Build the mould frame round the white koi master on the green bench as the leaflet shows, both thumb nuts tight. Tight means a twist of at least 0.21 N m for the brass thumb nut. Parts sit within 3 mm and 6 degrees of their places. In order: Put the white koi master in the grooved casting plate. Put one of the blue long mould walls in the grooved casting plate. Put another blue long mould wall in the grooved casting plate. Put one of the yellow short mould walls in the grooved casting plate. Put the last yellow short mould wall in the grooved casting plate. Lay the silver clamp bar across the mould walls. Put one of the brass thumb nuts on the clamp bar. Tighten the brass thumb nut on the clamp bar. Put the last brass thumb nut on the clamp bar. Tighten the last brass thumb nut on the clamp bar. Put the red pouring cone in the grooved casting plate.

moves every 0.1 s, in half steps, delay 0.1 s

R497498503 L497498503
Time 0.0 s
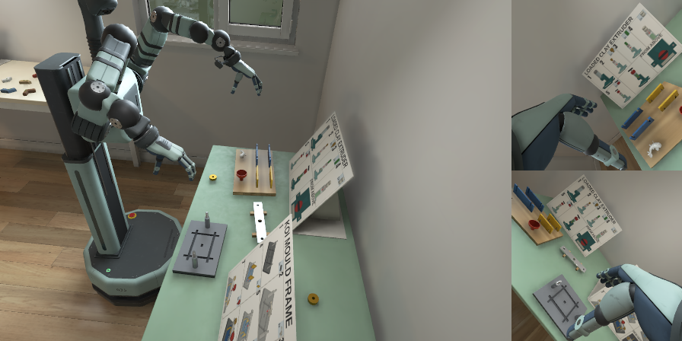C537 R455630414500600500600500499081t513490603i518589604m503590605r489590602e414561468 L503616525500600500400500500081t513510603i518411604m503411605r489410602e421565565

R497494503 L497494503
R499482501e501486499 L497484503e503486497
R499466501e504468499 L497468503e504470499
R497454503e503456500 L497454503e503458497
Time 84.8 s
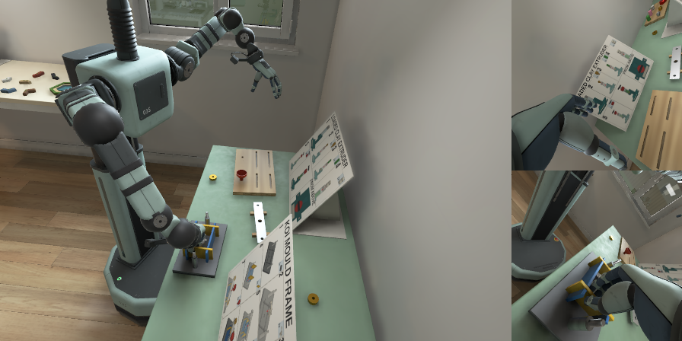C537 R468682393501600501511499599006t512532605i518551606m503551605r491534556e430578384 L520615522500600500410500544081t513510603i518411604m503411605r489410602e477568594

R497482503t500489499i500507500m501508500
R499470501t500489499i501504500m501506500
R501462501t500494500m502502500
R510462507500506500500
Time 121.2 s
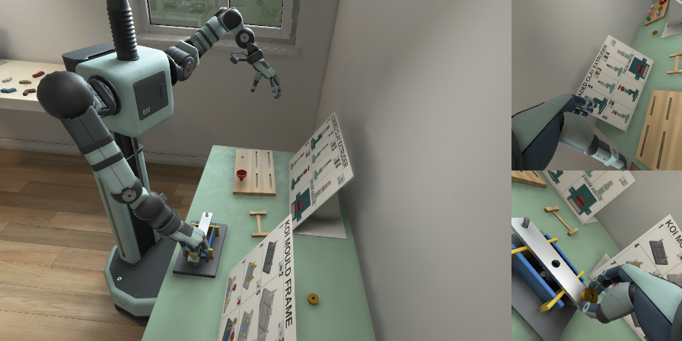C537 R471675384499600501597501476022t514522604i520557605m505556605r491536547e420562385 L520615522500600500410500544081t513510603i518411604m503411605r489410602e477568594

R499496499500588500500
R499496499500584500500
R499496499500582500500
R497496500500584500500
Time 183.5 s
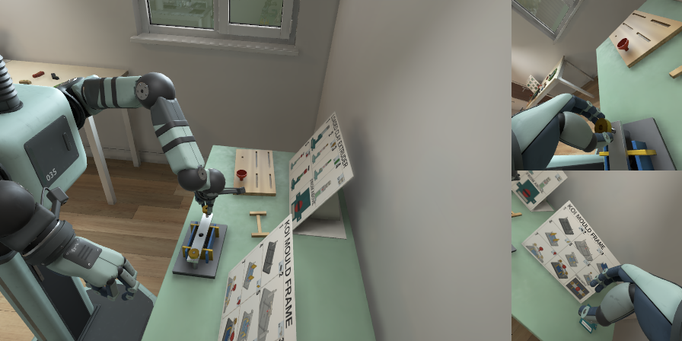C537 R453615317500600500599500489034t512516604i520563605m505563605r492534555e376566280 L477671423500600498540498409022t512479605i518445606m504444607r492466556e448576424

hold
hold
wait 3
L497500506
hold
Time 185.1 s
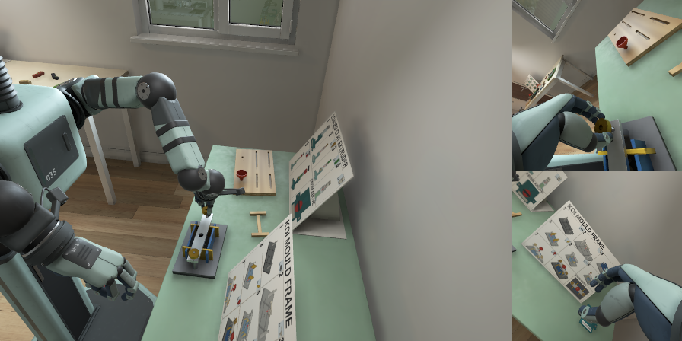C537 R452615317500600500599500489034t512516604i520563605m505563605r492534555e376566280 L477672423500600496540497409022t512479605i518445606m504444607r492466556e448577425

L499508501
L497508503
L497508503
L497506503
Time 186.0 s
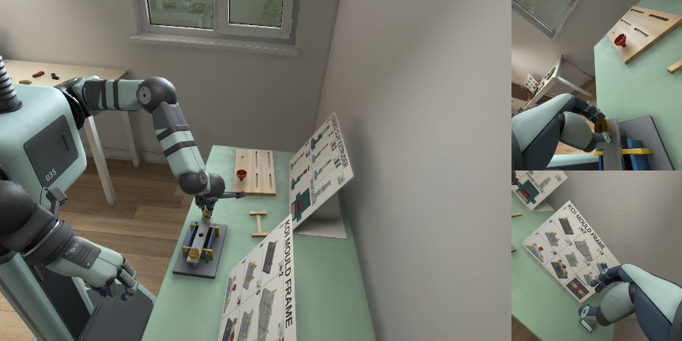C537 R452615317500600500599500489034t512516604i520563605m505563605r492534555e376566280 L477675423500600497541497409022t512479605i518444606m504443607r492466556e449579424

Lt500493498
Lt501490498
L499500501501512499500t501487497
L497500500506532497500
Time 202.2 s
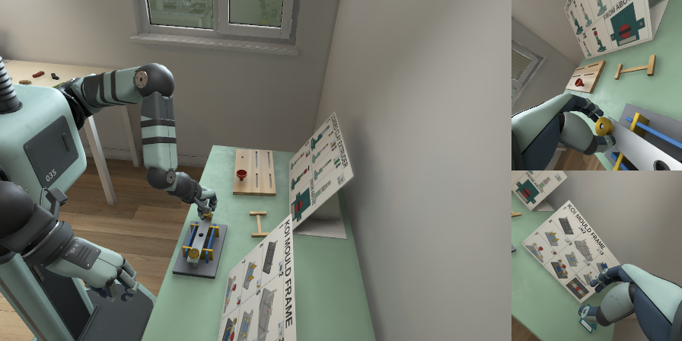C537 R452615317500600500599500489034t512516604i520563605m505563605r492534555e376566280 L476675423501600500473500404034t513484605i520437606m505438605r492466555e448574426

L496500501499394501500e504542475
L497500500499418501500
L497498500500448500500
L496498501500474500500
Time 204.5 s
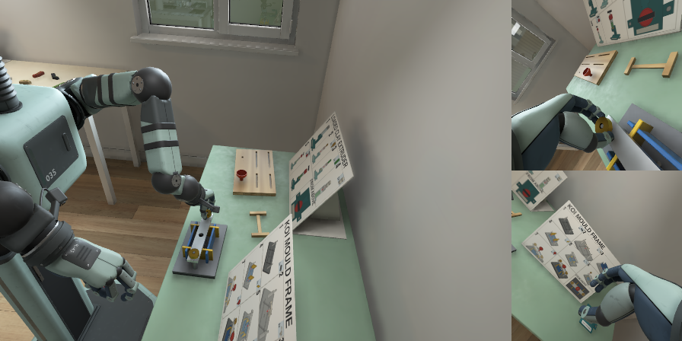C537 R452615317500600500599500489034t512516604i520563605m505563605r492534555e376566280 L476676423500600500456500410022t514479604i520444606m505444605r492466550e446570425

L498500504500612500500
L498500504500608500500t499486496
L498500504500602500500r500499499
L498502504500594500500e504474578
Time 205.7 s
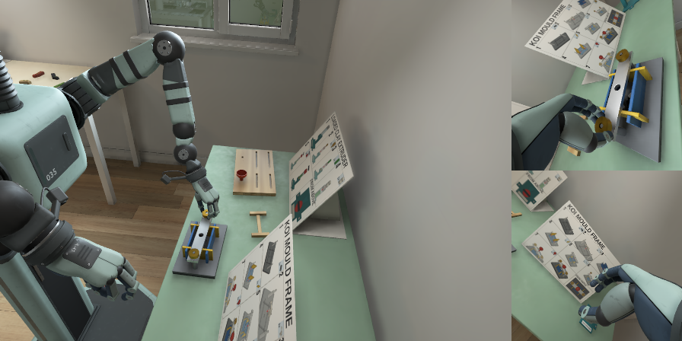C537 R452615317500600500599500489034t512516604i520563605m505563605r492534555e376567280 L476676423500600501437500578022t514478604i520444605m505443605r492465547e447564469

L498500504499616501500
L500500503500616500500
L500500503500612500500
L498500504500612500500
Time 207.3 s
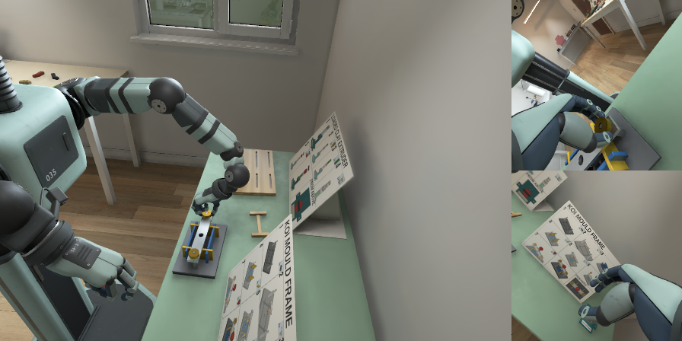C537 R452615317500600500599500489034t512516604i520563605m505563605r492534555e376566280 L476676423500600500599500485022t512478604i520444605m505443605r492464547e452582431

Lt500497499i500502499m500502499r500499500
Lt500501500i500499500m500499500r500501500
Lr500501500
Lt500501500i500499500m500499500
L499498501500500500500i500499500m500499500
Lt500503500i500497500m500497500
Lt500504500i500495500m500496500r500501502
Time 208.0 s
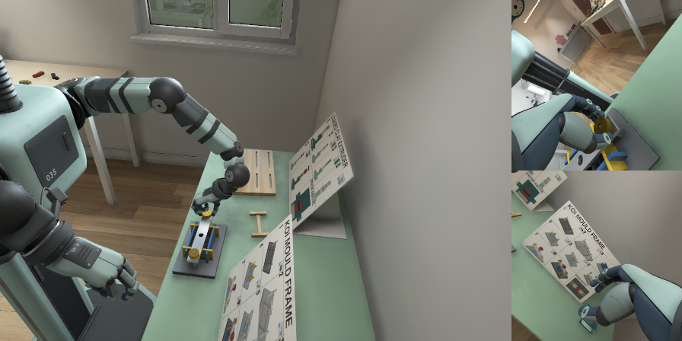C537 R452615317500600500599500489034t512516604i520563605m505563605r492534555e376566280 L476676423500600500599500485026t512480604i520442605m505440606r492465547e452582431

L496500501r500501504
Lm500499500r500502505
L497498503500496500500r500501505
L497498503500478500500r500500504
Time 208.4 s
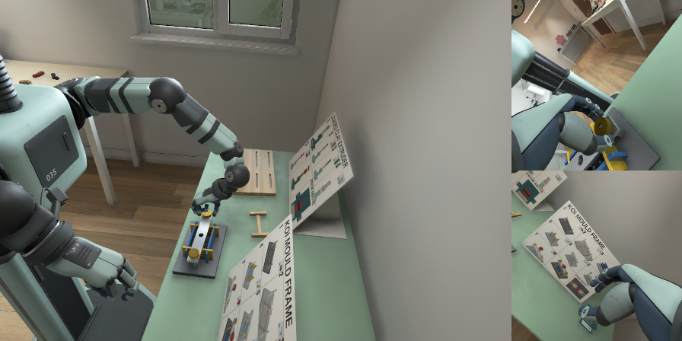C537 R452615317500600500599500489034t512516604i520563605m505563605r492534555e376567280 L476676423500600500599500485033t512483604i520438605m505437606r492467552e452582432

L497500503500456500500
L498500504499426499500r500500502
L498500504499402499500r500500501
L497498503499390499500
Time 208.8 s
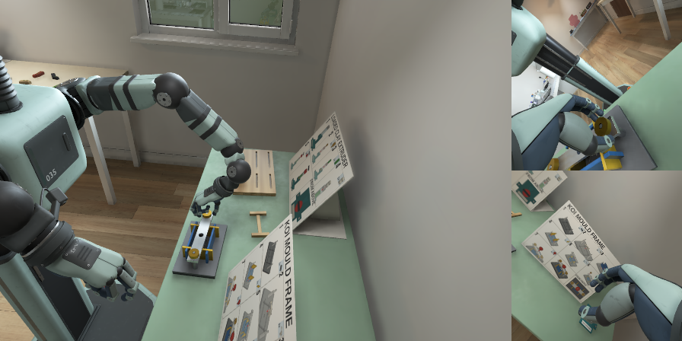C537 R453615317500600500599500489034t512516604i520563605m505563605r492534555e376566280 L476676423501600500597499525034t512483604i520437605m505437606r492466555e454579444

L497498500500388500500
L497498500500386500500e487466586
L497498500499388499500
L499498501499388499500
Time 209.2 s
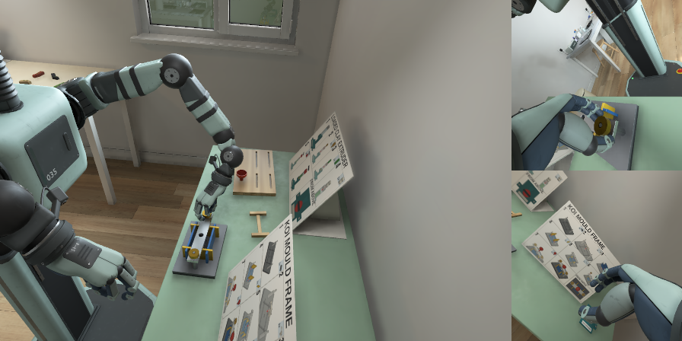C537 R452615317500600500599500489034t512516604i520563605m505563605r492534555e376567280 L476676423500600501548499588034t512483604i520437605m505437606r492466555e452571461

L499498501499388499500
L500500503499388499500
L499498501499388499500
L500498500500386500500
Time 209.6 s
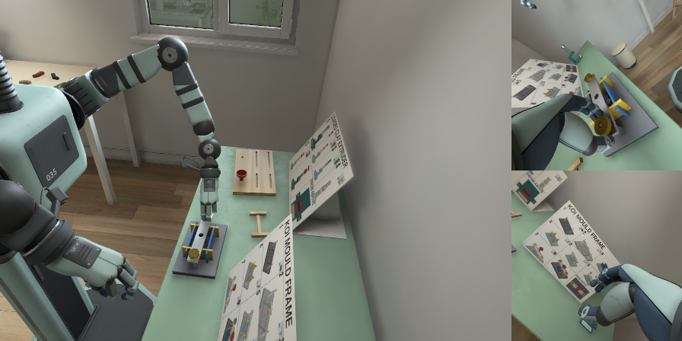C537 R452615317500600500599500489034t512516604i520563605m505563605r492534555e376567280 L476676423500600500470500595034t512483604i520437605m505437606r492466555e448566470

L500500500501388499500
L500500500501402499500e506490459
L500498500500416497500
L500500503501422499500
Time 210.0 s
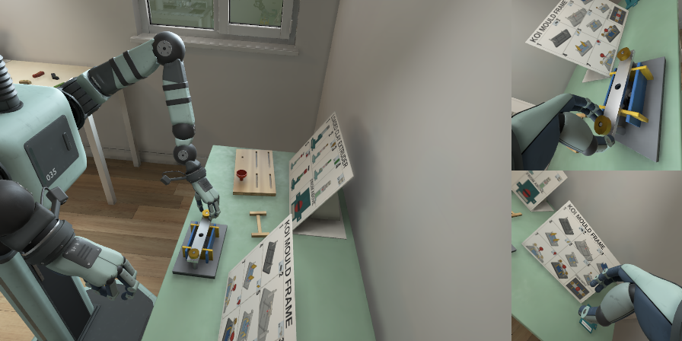C537 R452615317500600500599500489034t512516604i520563605m505563605r492534555e376566280 L476676423499600500413499550034t512483604i520437605m505437606r492466555e448563462

L500500503501424499500
L500500500500424500500e507516417
L500498500500422497500
L500498503501410499500
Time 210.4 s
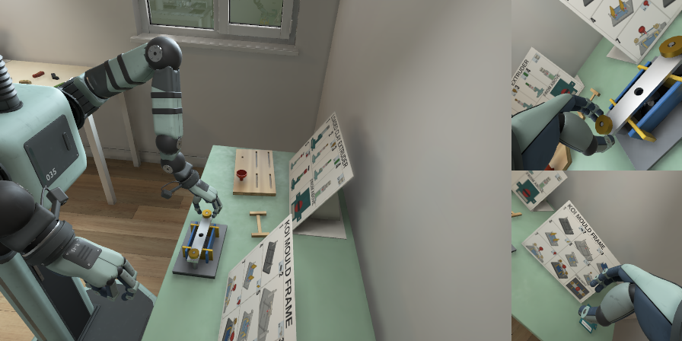C537 R452615317500600500599500489034t512516604i520563605m505563605r492534555e376567280 L476676423499600499400499498034t512483604i520437605m505437606r492466555e449565445

L501498501501398499500e499530416
L500500500501390499500
L497500500500388500500
L496500501500386500500
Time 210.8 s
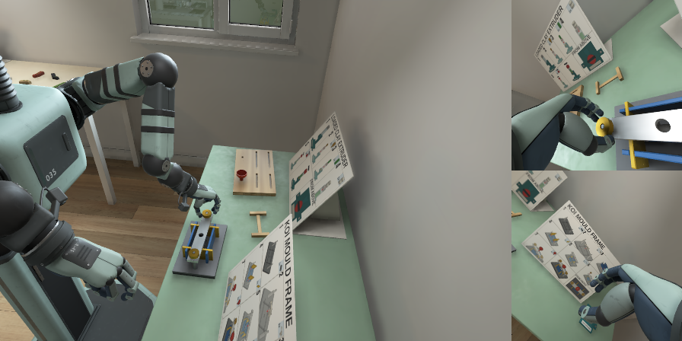C537 R452615317500600500599500489034t512516604i520563605m505563605r492534555e376566280 L476676423501600500427500432034t512484604i520437605m505437606r492466555e449571431

L497500503500386500500
L499500501500386500500e501542466
L497500500500390500500e497538465
L497500500500414500500e497530473
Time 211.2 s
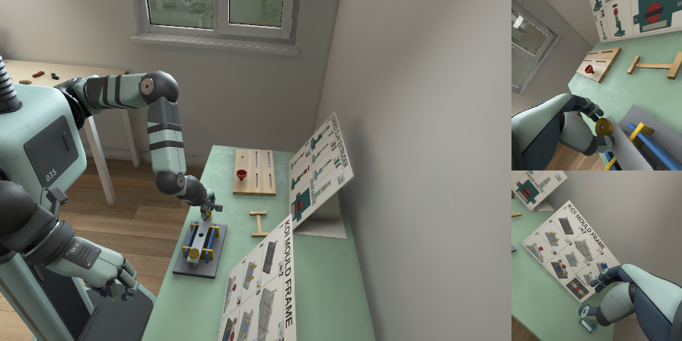C537 R453615317500600500599500489034t512516604i520563605m505563605r492534555e376566280 L476676423501600500500500400034t512484604i520437605m505437606r492466555e449579425

L496500501499442501500
L499498501499470501500
hold
hold
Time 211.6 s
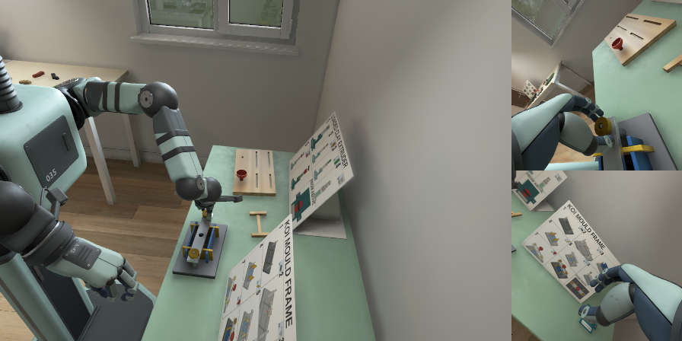C537 R452615317500600500599500489034t512516604i520563605m505563605r492534555e376566280 L476676423500600500537500407034t512484604i520437605m505437606r492466555e449582423

hold
Lt501499500i500502500m500502500
Lt501496500i500505500m500506500
hold
Lt500496500i500505500m500506500
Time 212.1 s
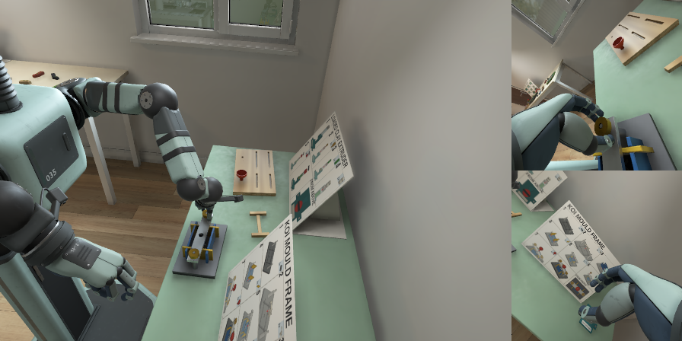C537 R452615317500600500599500489034t512516604i520563605m505563605r492534555e376566280 L476676423500600500536500407029t513482604i520440605m505441606r492466555e449582423

Lt500496500i500505500m500506500
Lt500501500i500505500m500501499
Lt500499500i499501500m500502499
Lt500493499i499502499m500504498
Lt501487497i499504498m500507497r500500498
Lt501485496i499507498m500509497
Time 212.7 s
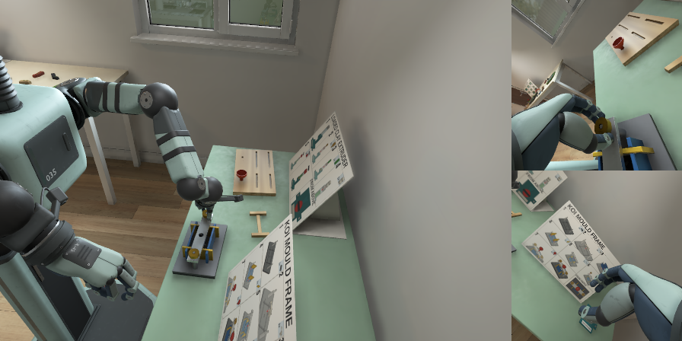C537 R453615317500600500599500489034t512516604i520563605m505563605r492534555e376566280 L476676423500600500536500407023t513479604i520444605m505444605r492466554e449582423

L497498503500502500500r500500497
L497498503500518500500t500489498i499506499m499508498
L497498503500542500500t499491498i499505499m499507498r500500498
L497498503501574499500r500500498
L497500503500598500500i500504499m500506498r500500498
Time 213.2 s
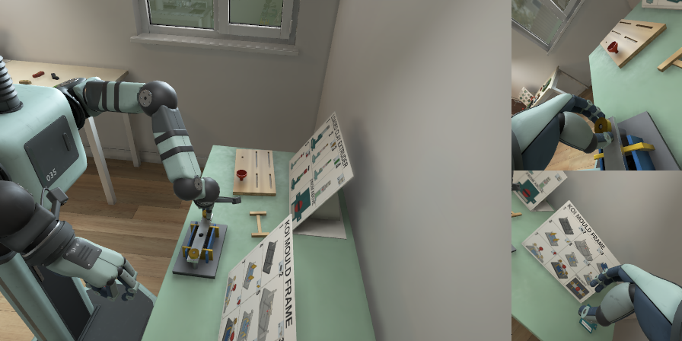C537 R453615317500600500599500489034t512516604i520563605m505563605r492534555e376566280 L476676423500600500517500401022t513480604i520445605m505444606r492466552e448578423

L496500504500610500500r500500498e492456515
L496500504500612500500t499488497i500504499r500500498
L498500504500614500500t499486497i499505499m500507498r500499498
L497500506500612500500t499485496i499506498m500507497
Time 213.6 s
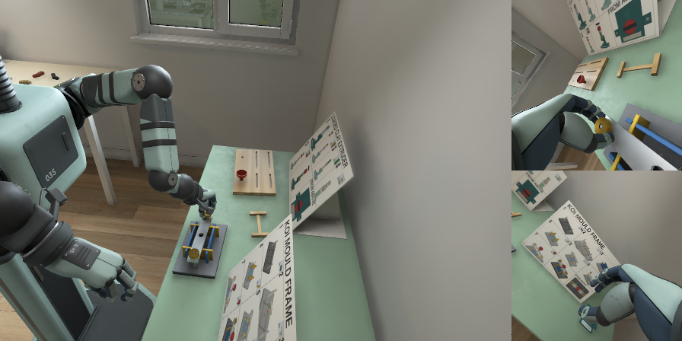C537 R452615317500600500599500489034t512516604i520563605m505563605r492534555e376566280 L476676423500600500442500419023t514480604i520445605m505445606r492466549e446569426

L497500506500610500500e503468550
L497500506499606501500r500499499
L497500506499596501500t498486496
L497500506500584500500
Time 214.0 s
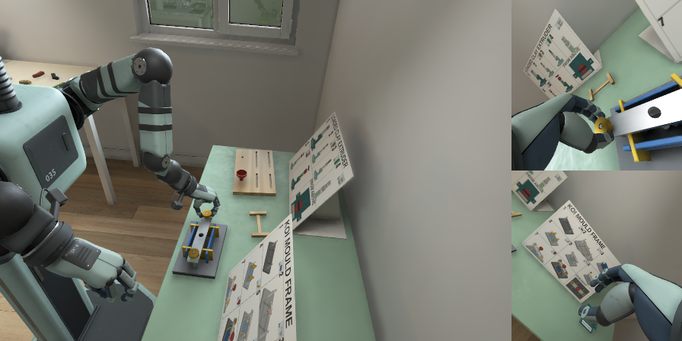C537 R452615317500600500599500489034t512516604i520563605m505563605r492534555e377566280 L476676422500600500401500483022t514479604i520445605m505444605r492465548e447563439

L497500506500578500500
L497500506500576500500
L498500507500576500500
L500498506500578500500
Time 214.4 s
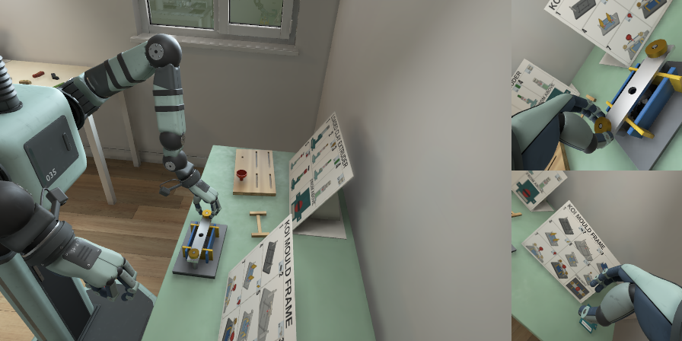C537 R453615317500600500599500489034t512516604i520563605m505563605r492534555e376566280 L476676423500600500407500537022t513479604i520444605m505444605r492465547e448562459

L500498506499588501500
L500500506499602501500
L500498506499612499500
L500498506499614499500
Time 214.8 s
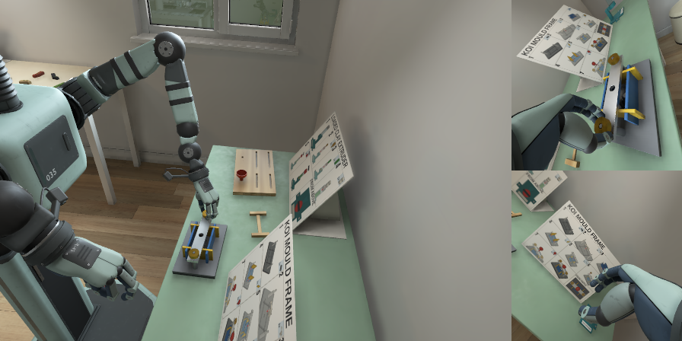C537 R452615317500600500599500489034t512516604i520563605m505563605r492534555e376567280 L476676423500600500450500587022t513479604i520445605m505444605r492465547e448565469

L501498504500616500500
L501498504501616501500
L501498504500616500500
L500498503500614500500
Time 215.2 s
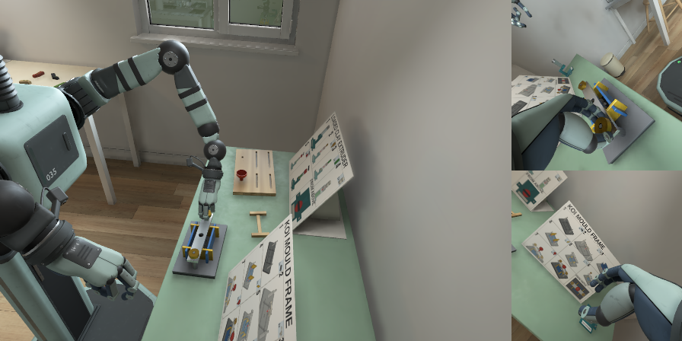C537 R452615317500600500599500489034t512516604i520563605m505563605r492534555e376567280 L476676423501600500529500596022t513479604i520445605m505444605r492465547e452571461

L500498503501616501500
L500498503501616501500
L500498503501616501500
L499498501500614500500
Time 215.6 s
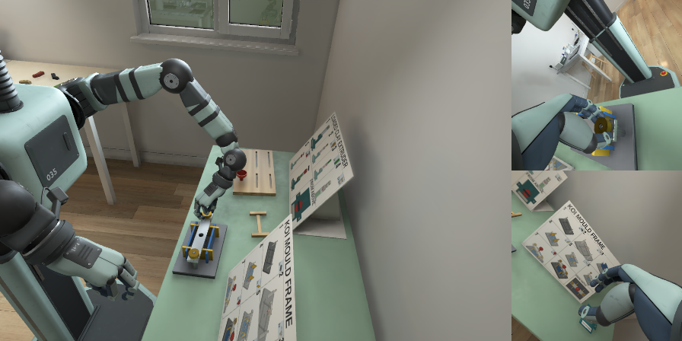C537 R453615317500600500599500489034t512516604i520563605m505563605r492534555e376567280 L476676423500600499590500544022t513479604i520445605m505444605r492465547e454579444

L499498501501594499500
L499496501503568500500
L499496501501538501500
L499498501500516500500
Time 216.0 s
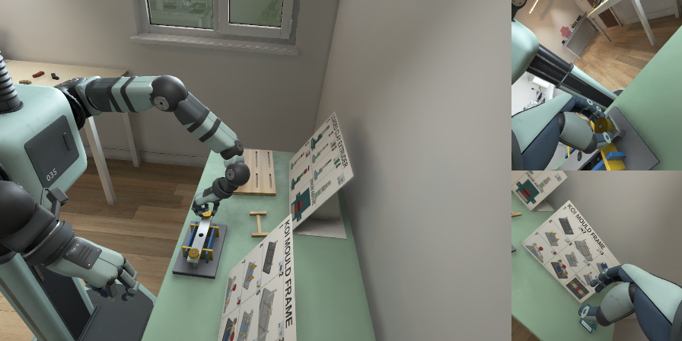C537 R453615317500600500599500489034t512516604i520563605m505563605r492534555e376567280 L476676423500600500599500486022t513479604i520445605m505444605r492465547e452582431

hold
Lt498488497m500508498r499499499
Lt498492498i499504499m500506498
Lt499496499i500502499m500503499r500499500
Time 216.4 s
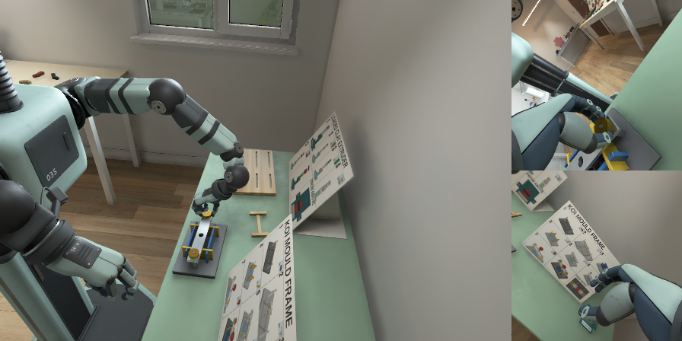C537 R452615317500600500599500489034t512516604i520563605m505563605r492534555e376567280 L476676423500600500598500483022t513479604i520445605m505444606r491464547e452582430

Lt501500500i500499500m500500499r501501501
Lm500499500
Lt500501500i500499500
L497498503i500499500m500499500
Lt499502500i500498500m500498500
Lt499504500i500496500m500496500
hold
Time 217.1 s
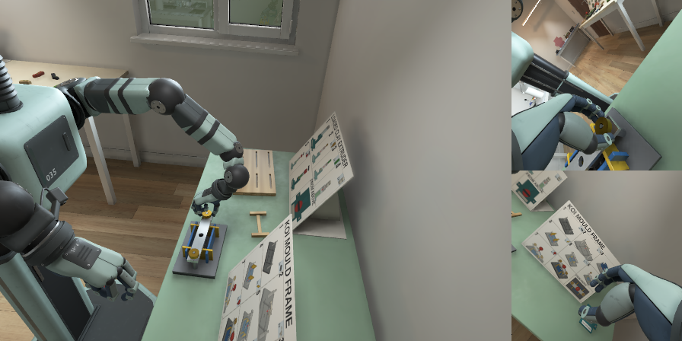C537 R452615317500600500599500489034t512516604i520563605m505563605r492534555e376567280 L476676423500600500598500482029t513482604i521441605m505440606r492465548e452582430

Lt500502500i500497500m500497500r500501502
Lr500501505
L497498503500486500500
L497498503500464500500i499499500r499501505
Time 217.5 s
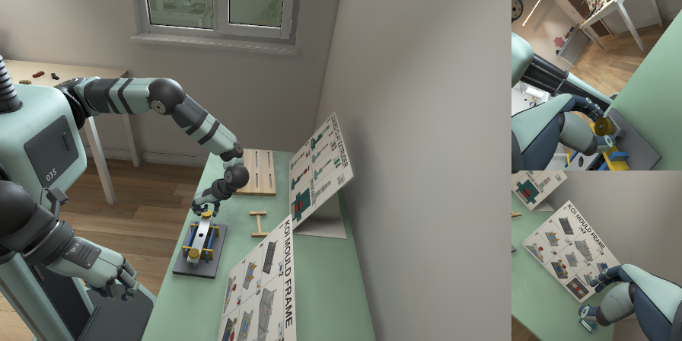C537 R452615317500600500599500489034t512516604i520563605m505563605r492534555e376566280 L476676423500600500599500486034t513484604i521438605m505437606r492466552e452582431

L498500504500434500500
L498500504499410499500
L497498503499398499500r500500501
L497498500499394499500
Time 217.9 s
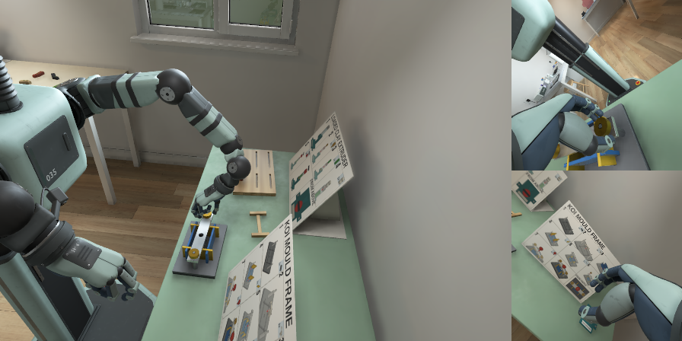C537 R453615317500600500599500489034t512516604i520563605m505563605r492534555e376566280 L476676423501600500590499543034t513484604i520438605m505437606r491467555e454578446

L497498500499394501500
L497498500499394501500
L499498501499394499500
L499498501500394497500e479468563
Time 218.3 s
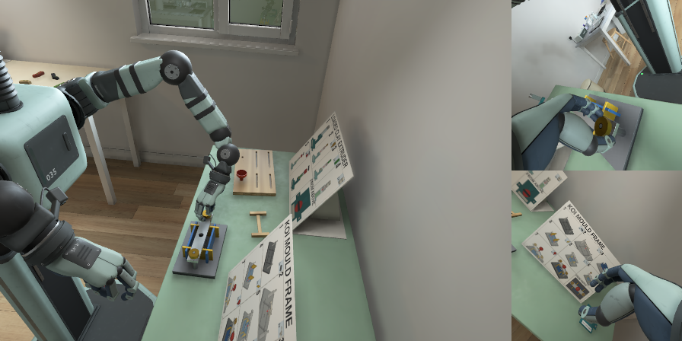C537 R452615317500600500599500489034t512516604i520563605m505563605r492534555e376567280 L476676423500600500534500594034t513484604i520438605m505437606r491467555e452571460

L499498501500394500500
L499498501500394500500
L499500501499394499500
L499500501500394497500
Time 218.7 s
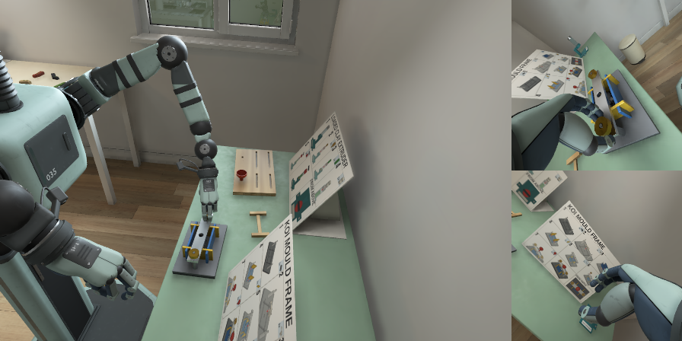C537 R452615317500600500599500489034t512516604i520563605m505563605r492534555e376567280 L476676423500600500460500592034t513484604i520438605m505437606r491467555e448565469

L501500501501400499500
L501498501501408499500
L500498500501416499500e505492444
L499500501500422500500
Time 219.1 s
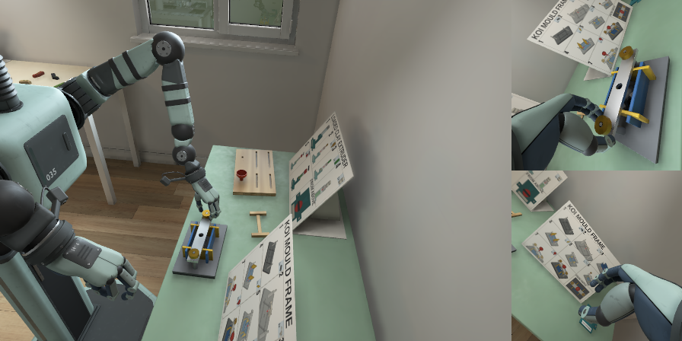C537 R452615317500600500599500489034t512516604i520563605m505563605r492534555e376567280 L476676423500600501412499547034t513484604i520438605m505437606r491467555e448562461

L499500501499424499500e506502415
L499500501500424497500e509514415
L500498500501420499500e510526423
L501498501501416499500
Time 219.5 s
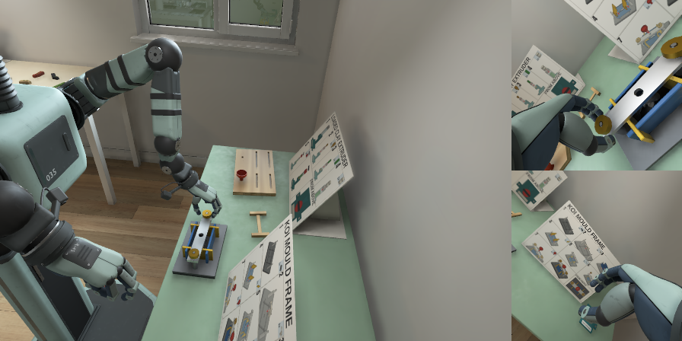C537 R452615317500600500599500489034t512516604i520563605m505563605r492534555e376566280 L476676423500600500400500494034t513484604i520438605m505437606r491467555e449565446

L500498503501406499500
L499500501500396500500
L499500501500392500500
L499500501500392500500
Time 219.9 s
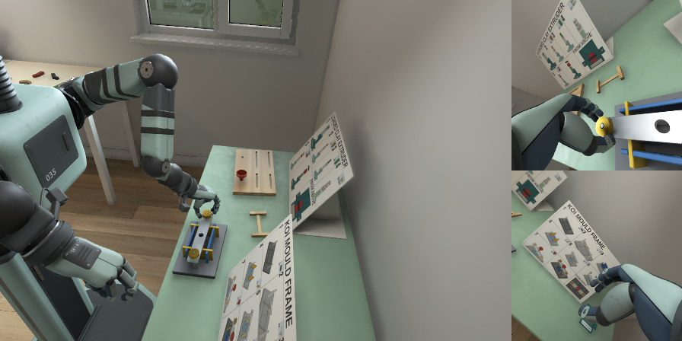C537 R452615317500600500599500489034t512516604i520563605m505563605r492534555e376566280 L476676423500600500428500431034t513484604i520438605m505437606r491467555e449570431

L497500503500392500500
L497500503500394500500e501540466
L497500500500394500500e498538466
L497500500500396500500e498538469
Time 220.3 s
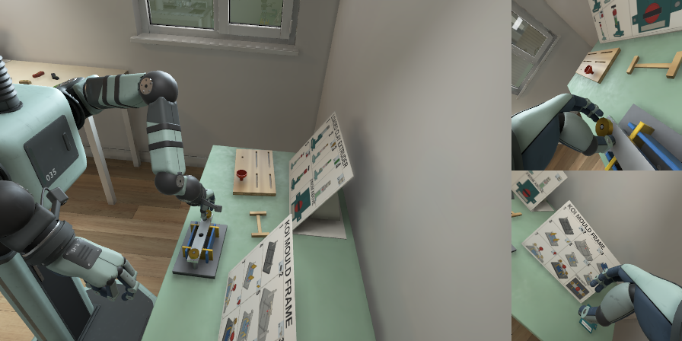C537 R453615317500600500599500489034t512516604i520563605m505563605r492534555e376566280 L476676423501600500497500400034t513484604i520438605m505437606r491467555e449578425

L497498500500412500500
L497498500499438501500e500524486
L497500503499466501500
L497498503500486500500
